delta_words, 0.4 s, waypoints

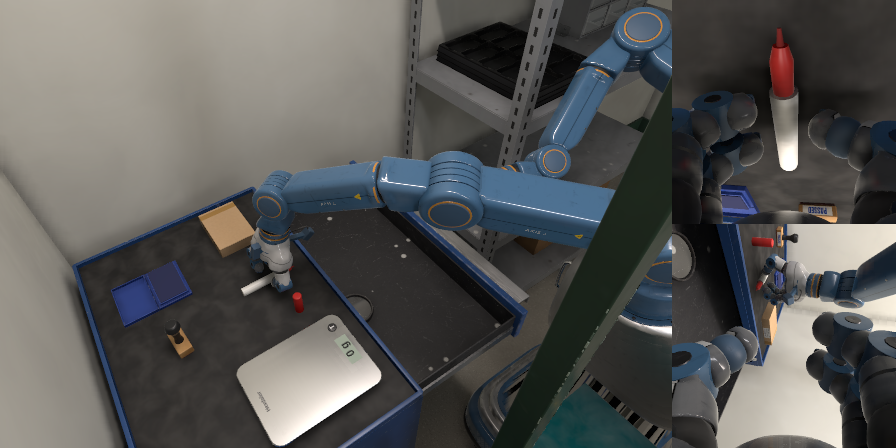R 187 654 686, -93 20 -30, -19 -98 -6, 34, tips 0 -29 116, 15 27 117, -15 27 117. L -184 769 626, -21 98 -2, 54 10 -84, 30, tips 0 27 108, 15 -25 109, -15 -25 109. Camera 902, -4 71 70, 100 6 0

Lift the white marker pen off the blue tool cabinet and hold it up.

R right 0 tipaway 0 open 1t500500500i500500500m500500500 L left 1 down 11 away 1 tipaway 0 close 2t500499500i500501500m500501500
